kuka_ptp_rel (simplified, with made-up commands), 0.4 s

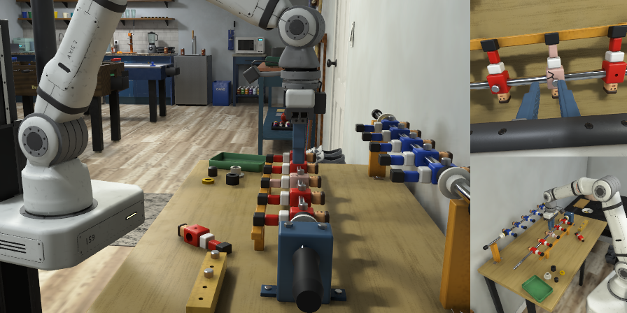R joints -1 23 93 0 64 -13, 599 16 126, 1 1 -100, -25 97 0, 24. Torso joints 403. Camera 815 -848 331, -36 91 -23, 93 37 0

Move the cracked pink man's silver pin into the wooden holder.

PTP_REL {A1 -0.93, A2 1.51, A3 1.35, A4 0.02, A5 -2.88, A6 0.89}
